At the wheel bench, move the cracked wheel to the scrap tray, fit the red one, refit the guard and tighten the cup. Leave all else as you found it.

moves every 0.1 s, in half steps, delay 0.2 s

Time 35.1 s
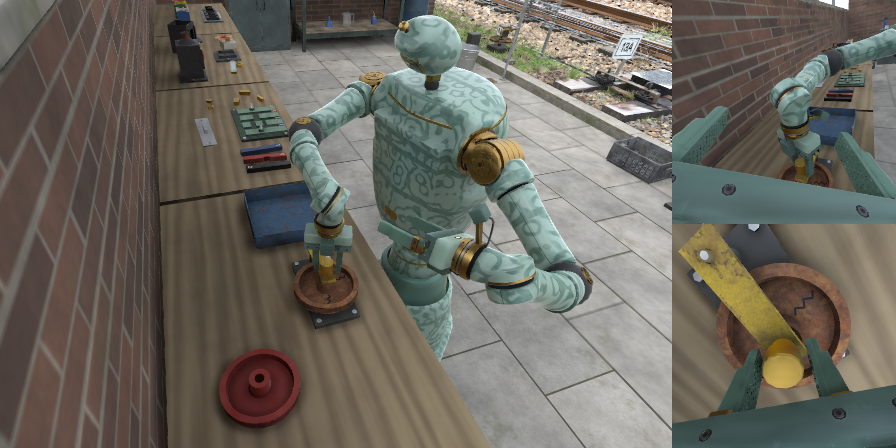C539 R501688439500600500600500493035e484632510 L533622404428507569565540565110e625656400

R502498501498488499500
R502498501498466499500
R504496501501438498500
R504496501501412498500
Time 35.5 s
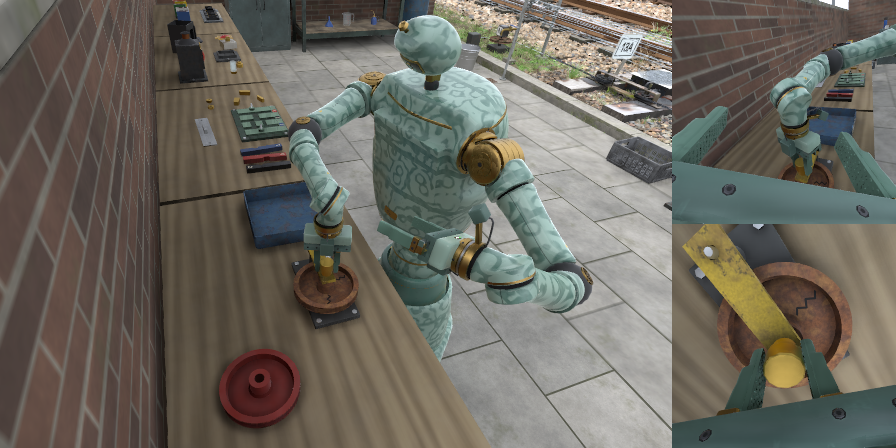C539 R501688439500600500600500500035e484631510 L533622404428506569565539565110e625656400

R504496501500398497500
R504494501501394498500
R504494501501392498500
R506492502501392498500
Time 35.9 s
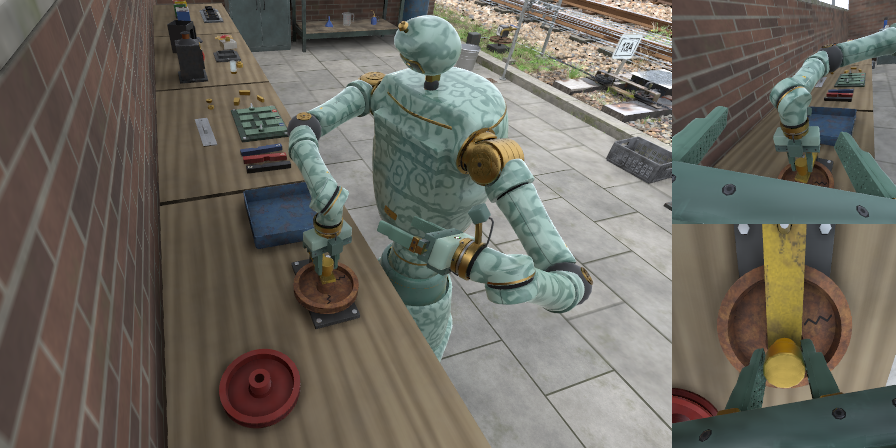C539 R501688439499600500579501562035e484628510 L533622404428507569565539565110e625656400

R506492502501392498500
R506490502501392498500
R506490505501392498500e501490498
R506490505501392498500
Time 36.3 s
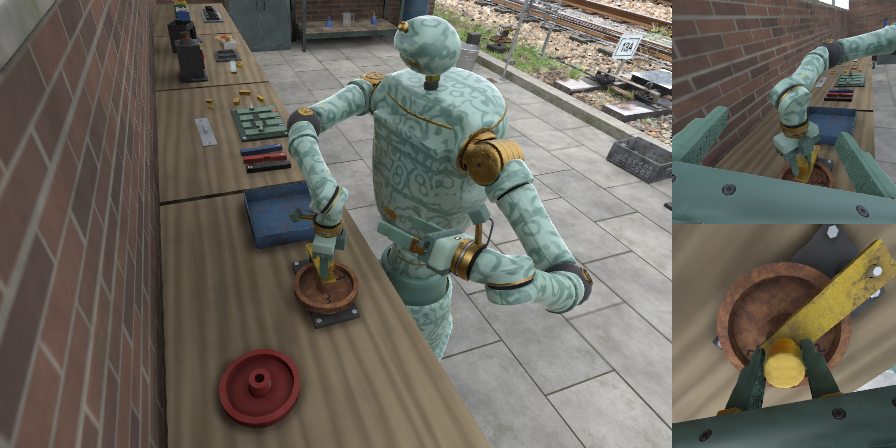C539 R501688439499600499509501600035e484625509 L533622404428506569565539565110e625656400

R506488505501394498500
R506488505503394500500
R505488507503392500500
R505488507503392500500
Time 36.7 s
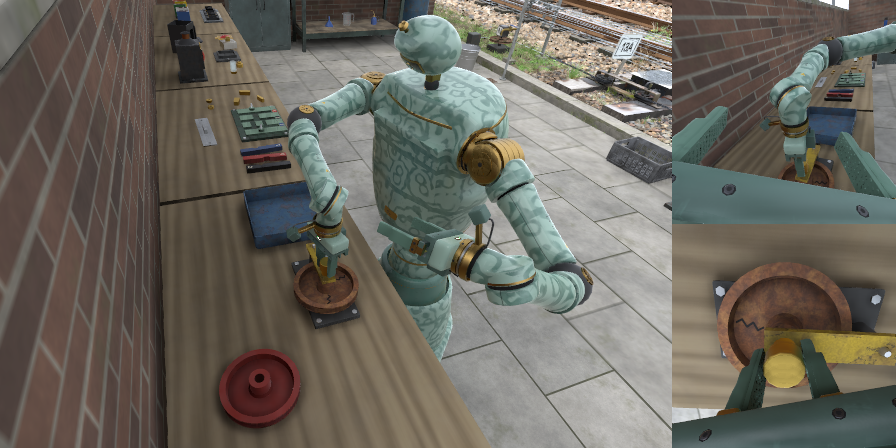C539 R501688438500600499435500576035e484623509 L533622404428506569565539565110e625656401

R505488507503394500500
R504488508503392500500
R504488508503392500500
R504488508501394498500
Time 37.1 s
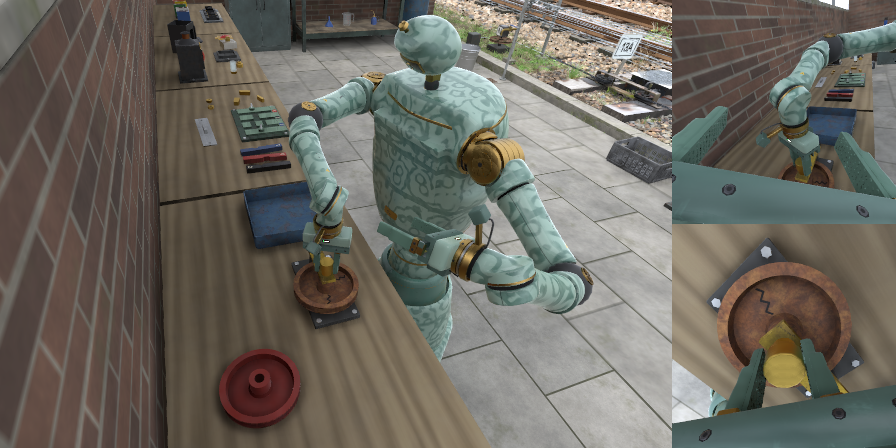C539 R501688438500600499400500504035e485620509 L533622404428506569565539565110e625656401

R502488507501392498500
R501488508500392500500
R501490508500394500500
R499490507502394501500
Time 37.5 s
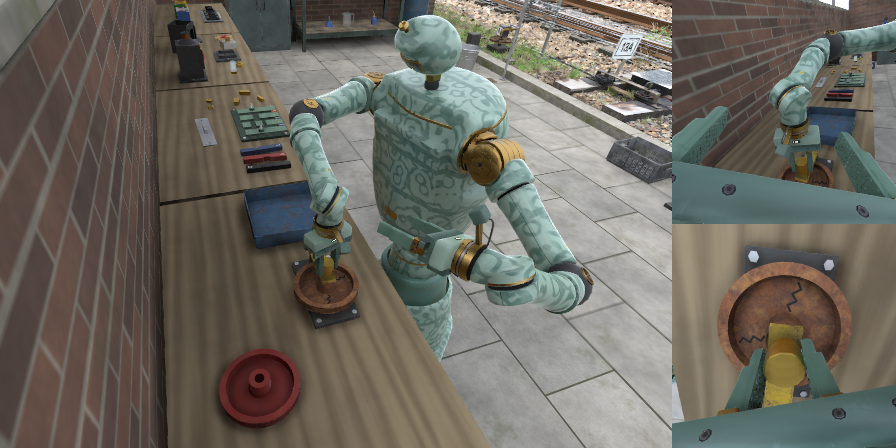C539 R502688438500600499428500430035e485618508 L533622404428506569565539565110e625656401

R499490507502392501500
R500490506500392500500
R499490504500392500500
R499490504500394500500
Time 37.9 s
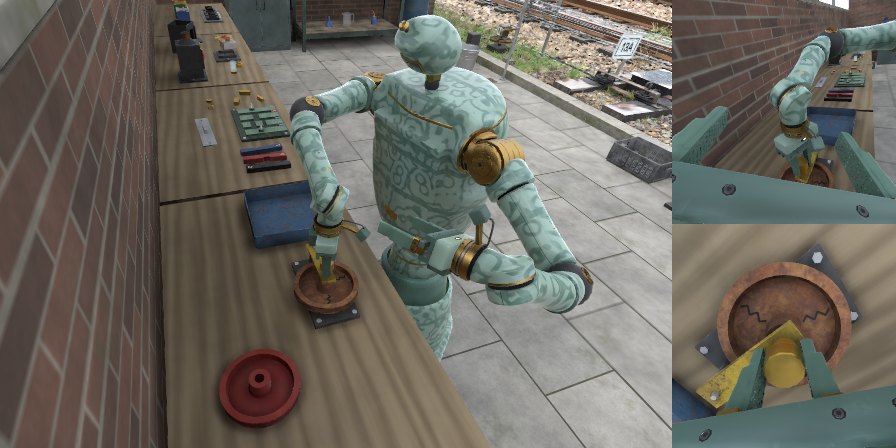C539 R502688438500600499501499400035e486616508 L533622404428506569565539565110e625656401

R499490504500394500500
R499490504500392500500e499494502
R500490503500404500500e500496500
R500490503500426500500e500496500
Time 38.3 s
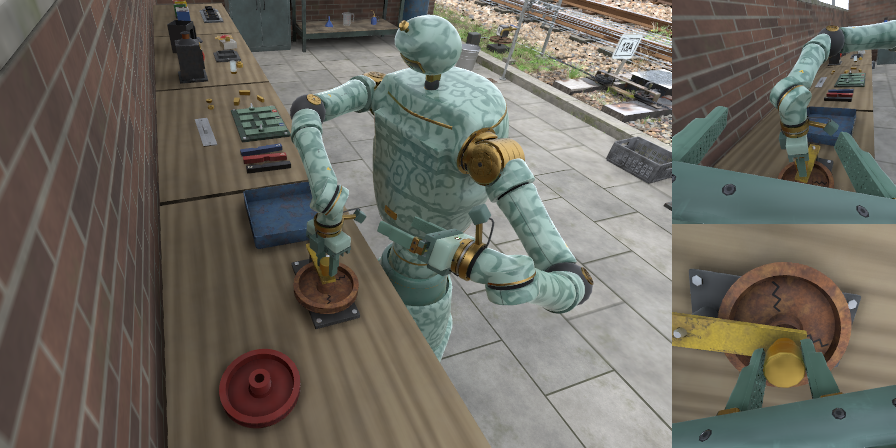C539 R502688439500600500573500432035e486615508 L533622404428506569565539565110e625656401

R500490503500452500500
hold
R500490503500496500500
hold
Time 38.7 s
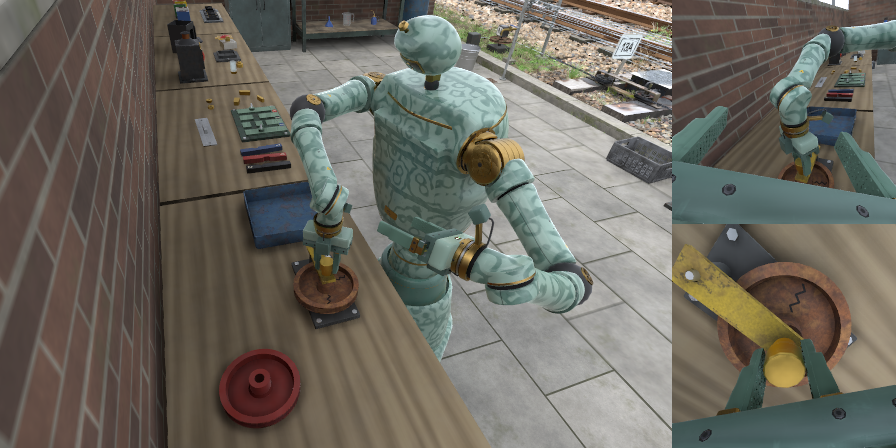C539 R502688439500600500596500473035e486615508 L533622404428506569565539565110e625656401

hold
R502490501500500500512
hold
hold
hold
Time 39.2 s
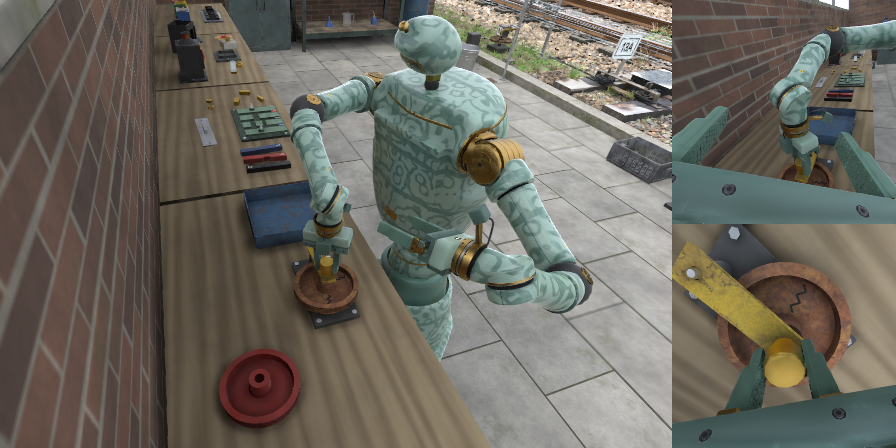C539 R502688439500600500596500474035e486615508 L533622404428506569565539565110e625656401

R499500502500508500500
R499502502500522500500
R502502501500536500500
R502500501500552500500
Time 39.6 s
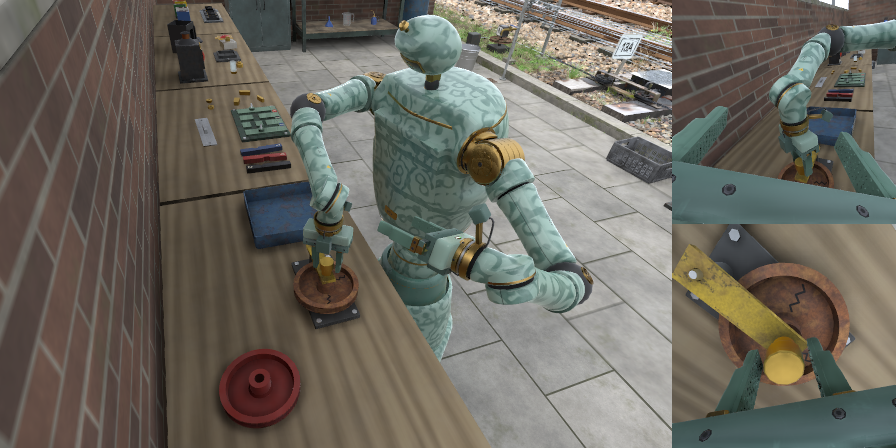C539 R502687439500600500596500471047e486614508 L533622404428506569565539565110e625656401

R502500501500560500500
R502502501500564500500
R502502501500564500500
R500500500500564500500
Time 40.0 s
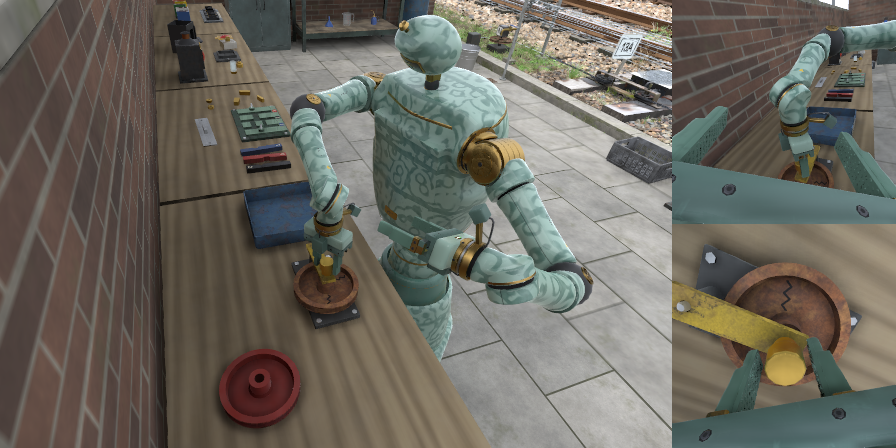C539 R502687439500600500579500439047e486615508 L533622404428506569565540565110e625656401

R500500500500556500500
R500500500500544500500
R502500501500526500500
R502500501500510500500
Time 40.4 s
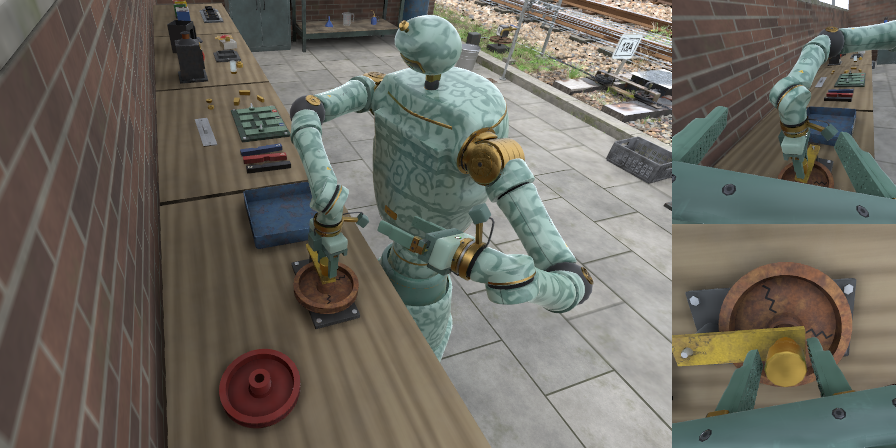C539 R502688439500600500543500410047e486616508 L533622404428506569565540565110e625656401

hold
hold
hold
R499498502500500500460
R499498502500500500460
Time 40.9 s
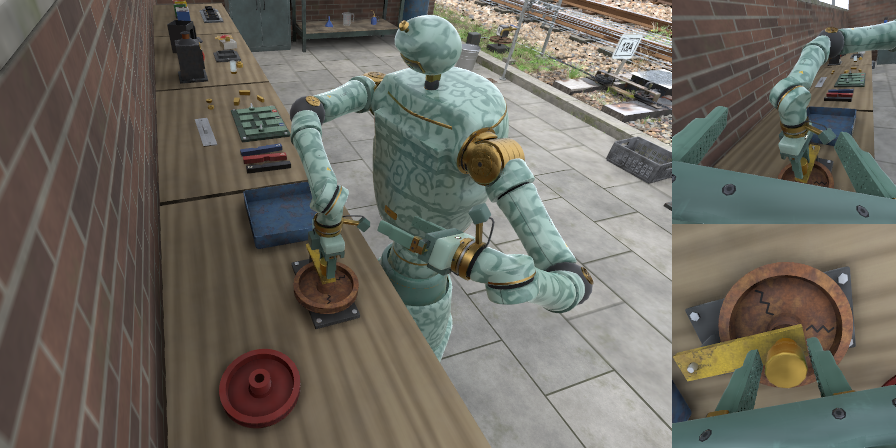C539 R502688439500600500532500405047e486616508 L533622404428506569565540565110e625656401

R499498504502500501465
hold
R499498504500494500500
R499496504500480500500
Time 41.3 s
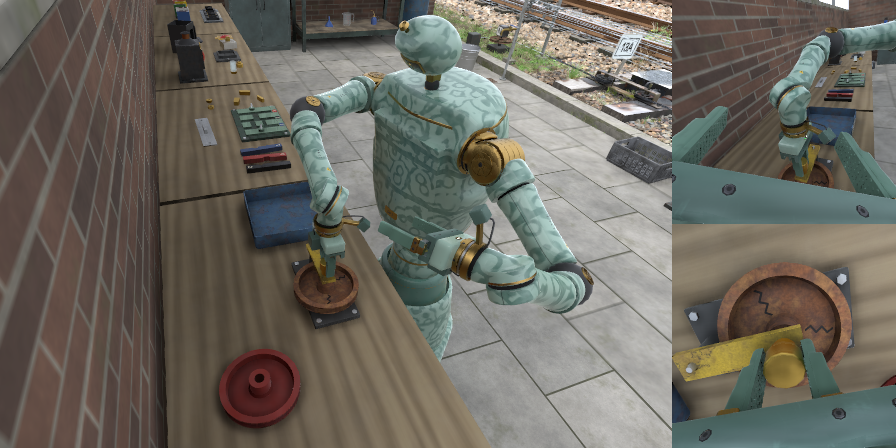C539 R502688439500600500532500405035e486616508 L534622404428506569565540565110e625656401

R499496504500464500500
R499494504500448500500
R499494504500438500500
R500494503500436500500
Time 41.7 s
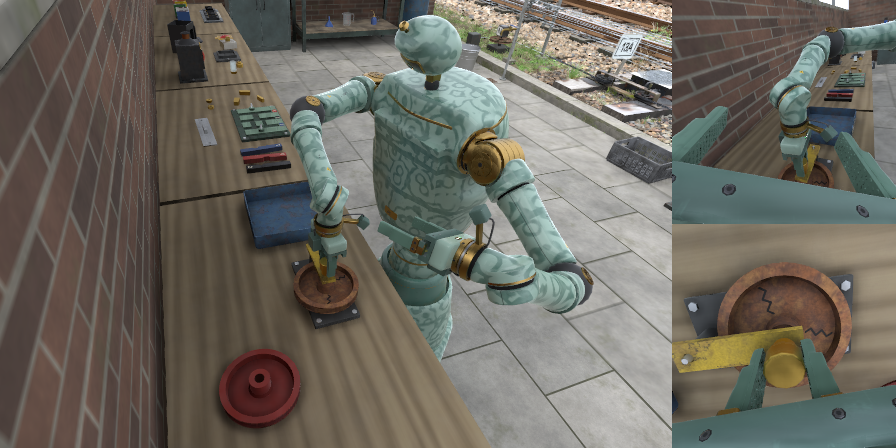C539 R502688439500600500545500411035e486616508 L533622404428506569565539565110e625656401

R500492503500434500500
R500492503500434500500
R500490503500442500500
R500494503500456500500
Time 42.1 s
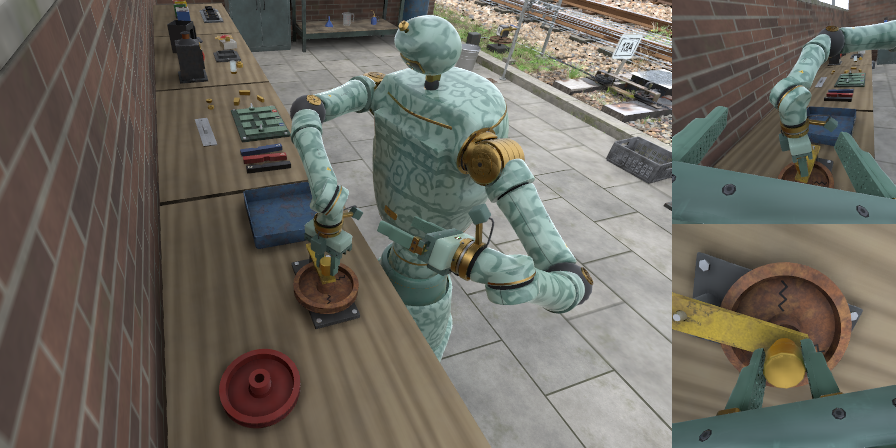C539 R502688439500600500581500442035e486615508 L533622404428506569565539565110e625656401

R500498500500474500500
R500498500500488500500
hold
hold
